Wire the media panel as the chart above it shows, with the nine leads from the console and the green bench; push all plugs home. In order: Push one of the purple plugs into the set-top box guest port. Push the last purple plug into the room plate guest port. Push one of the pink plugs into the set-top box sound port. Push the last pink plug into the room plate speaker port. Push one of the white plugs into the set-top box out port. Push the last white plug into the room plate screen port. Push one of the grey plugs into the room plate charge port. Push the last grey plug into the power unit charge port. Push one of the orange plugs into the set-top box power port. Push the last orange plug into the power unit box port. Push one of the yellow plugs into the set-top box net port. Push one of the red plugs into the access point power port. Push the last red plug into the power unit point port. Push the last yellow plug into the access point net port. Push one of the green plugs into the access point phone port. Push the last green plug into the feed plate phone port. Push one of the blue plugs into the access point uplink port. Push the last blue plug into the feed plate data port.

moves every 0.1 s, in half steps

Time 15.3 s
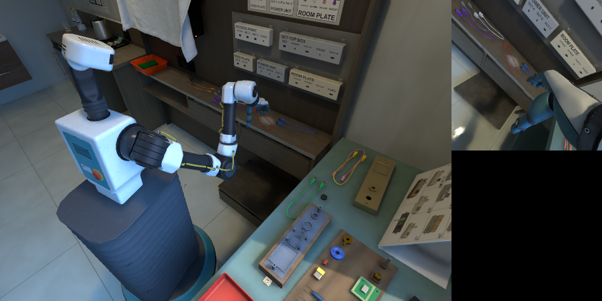C542 R514661481500600500551500586096t515488623i521606624m504606625r487607622l472604602e476677423

R498496500
R494512503502498502500
R491538505507498507500
R483566506510498513500
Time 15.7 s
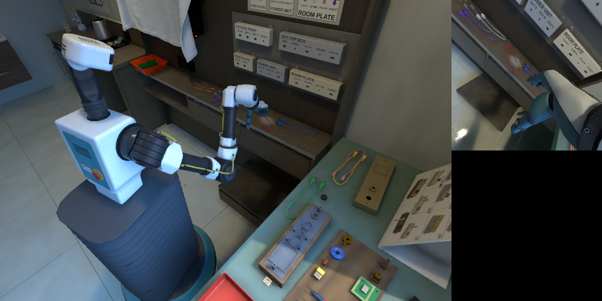C542 R514665481498600502550499587096t515488623i521606624m504606625r487607622l472604602e476679419

R479584506514498519500
R476594505515498522500
R474598501515502526500
R473598497515504526500
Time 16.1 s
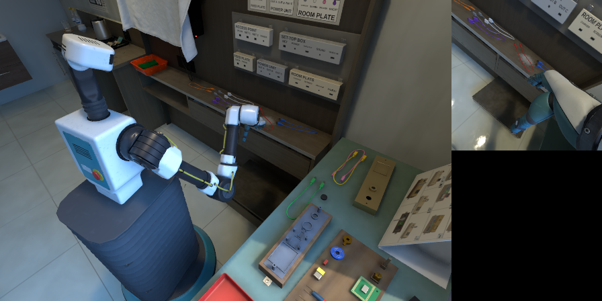C542 R508686483480597512550499586096t515488623i521606624m504606625r487607622l472604602e474687402

R471598495513504525500
R471588493511502523500
R471572491510502517500
R479546492507500511500
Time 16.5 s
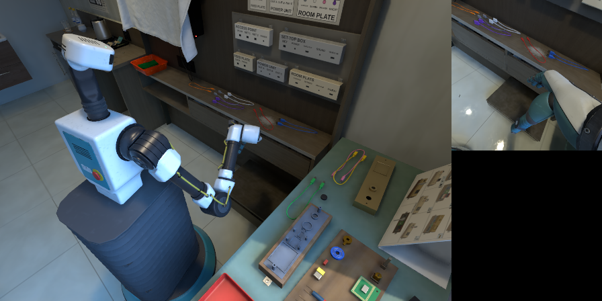C542 R503702482468593519551500586096t515488623i521606624m504606625r487607622l472604602e469691388

hold
R496500500
hold
hold
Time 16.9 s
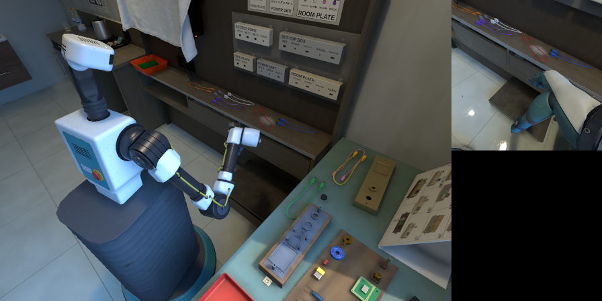C542 R502705481465592520551500586096t515488623i521606624m504606625r487607622l472604602e468691387

hold
hold
R498494498
R496492498
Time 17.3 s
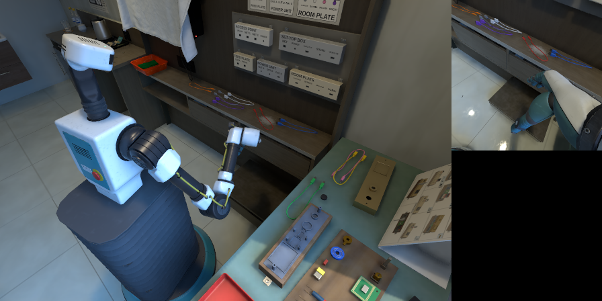C542 R502705481465592520551500586096t515488623i521606624m504606625r487607622l472604602e468691386

hold
hold
hold
hold
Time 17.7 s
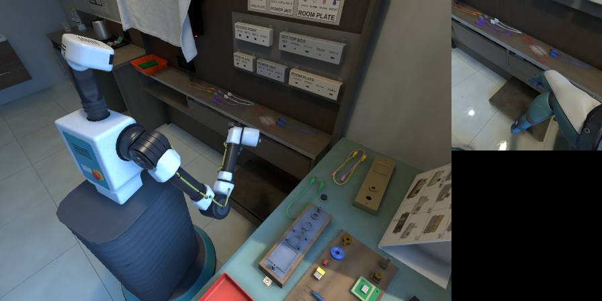C542 R502704481465592520551500586096t515488623i521606624m504606625r487607622l472604602e468691386

Ri501500500r500492501l500499501
Ri502500500m501500500r500462496l502480507
Ri502500500m502500500r502437471l505448498
Rm502500500r502447450l507438471
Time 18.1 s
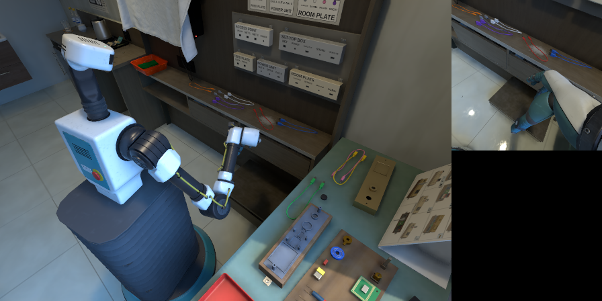C542 R502704481465592520551500586096t515488623i523605624m505606625r488552605l475564607e468691386

Rr502475452l505460452
Rr501496474l502487464
Rl500500483
Rr500500498
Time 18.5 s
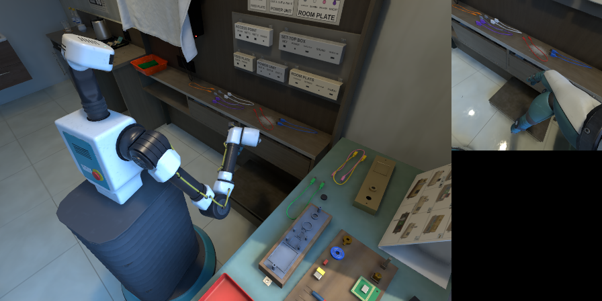C542 R502704481465592520551500586096t515488623i523606624m506606625r490540568l478538562e468691386

Rr500500498l500501497 B501501500
B505505500
B511511500
B517517501
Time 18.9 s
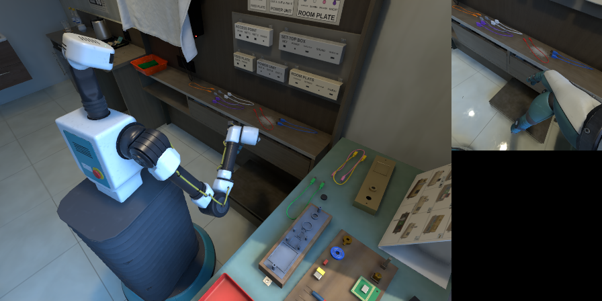C542 R501704485465592521551500586096t515488623i523606624m506606625r490540566l478539560e467691390

B523522501
B528527501
B533532501
B537536502
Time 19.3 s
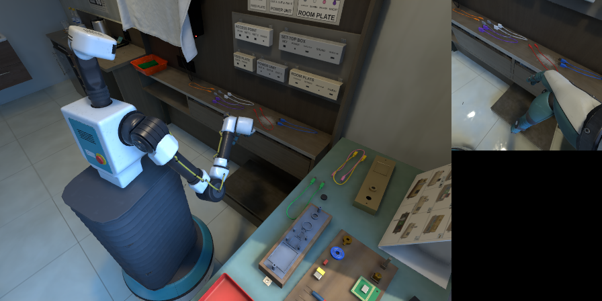C542 R496704503465592520551500586096t515488623i523606624m506606625r490540566l478539560e463691406

B540540502
B544543502
B547546502
B549548502
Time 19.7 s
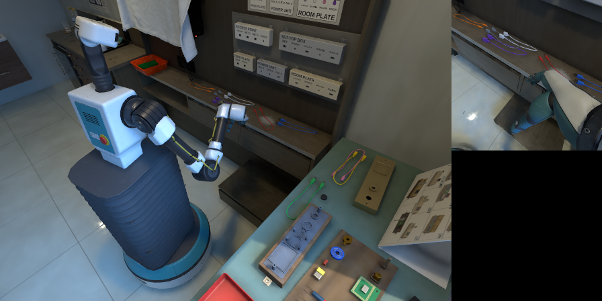C542 R489704531465592520550500586096t515488623i523606624m506606625r490540566l478539560e457691432

B549549502
B550549502
B550549502
B549548502
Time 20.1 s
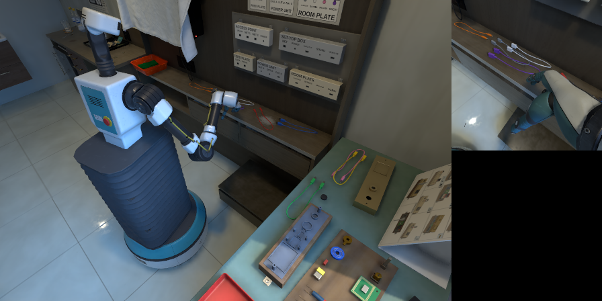C542 R482704558465592520550500587096t515488623i523606624m506606625r490540566l478539560e450691462

B548547502
B546545502
B543542501
B539538501
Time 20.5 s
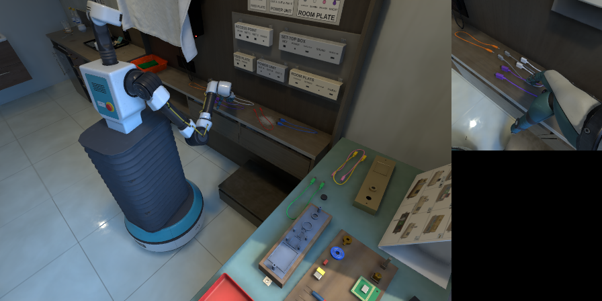C542 R473704589465592519549500587096t515488623i523606624m506606625r490540566l478539560e443691490

B535534502
B530530502
B525525501
B520520500
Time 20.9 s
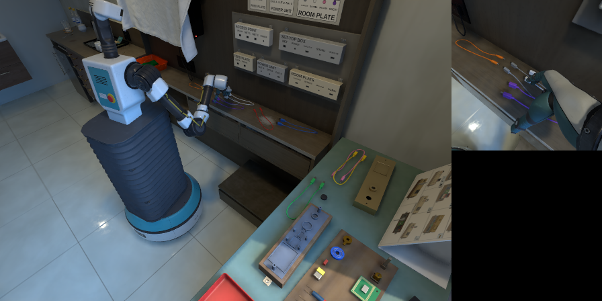C542 R468704606465592519549500587096t515488623i523606624m506606625r490540566l478539560e438691508

B515515500
B509508501
hold
hold
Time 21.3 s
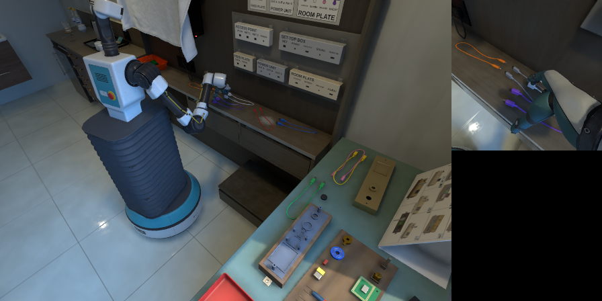C542 R467704611465592519549500587096t515488623i523606624m506606625r490540566l478539560e436691514

hold
hold
hold
hold
